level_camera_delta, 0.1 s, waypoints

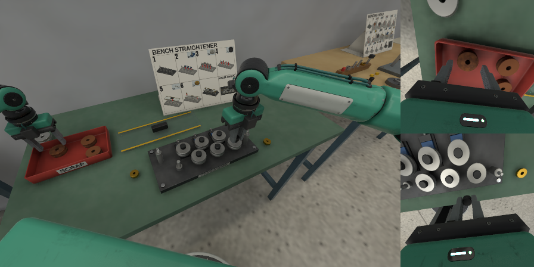R 120 394 361, -1 100 0, 90 1 43, 20. L -560 472 395, 0 100 0, 90 0 44, 64. Camera 526, 0 72 69, 100 0 0

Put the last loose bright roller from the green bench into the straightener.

R501500500501500500488 L462483524499501500508
